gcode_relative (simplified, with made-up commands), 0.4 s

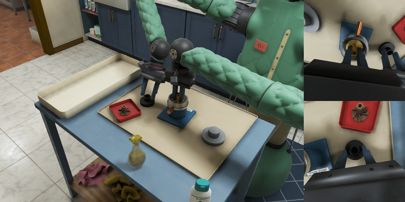R 668 -248 45, 44 12 -89, 26 -97 0, 46. L 632 -94 102, 0 0 -100, 30 -95 0, 16. Camera 1229 475 715, -50 -62 -61, -77 63 -1

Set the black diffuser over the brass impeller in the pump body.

T1 G91 G1 X0.5 Y-0.1 Z-5.2
T2 G91 G1 X-0.7 Y-0.5 Z7.1 A0.0 B0.0 C0.0 S0.0
